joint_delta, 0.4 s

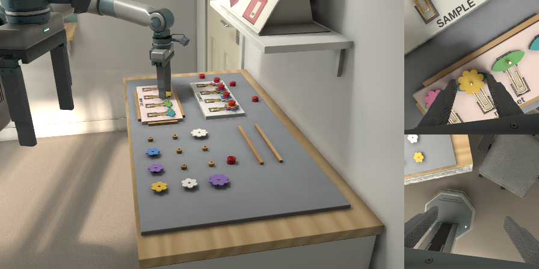R joints 119 46 -83 129 -56 98 -93, 396 -194 311, 0 0 -100, 0 -100 0, 128. L joints 62 96 -71 111 89 -80 13, 397 610 44, 0 0 -100, -5 -100 0, 59. Torso joints 692. Base. Camera 753 -792 616, -14 88 -46, 99 15 -1

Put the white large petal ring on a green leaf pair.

R499500500499499500499500 L520471540518507439534500 B500500500
